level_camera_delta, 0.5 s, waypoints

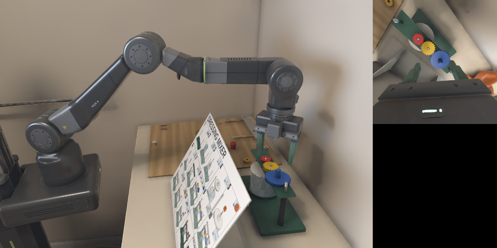R 227 429 642, -1 100 -1, 82 0 -57, 75. Base. Camera 632, -2 44 90, 100 5 0

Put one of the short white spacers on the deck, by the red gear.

R444458624501509500500 B500500500
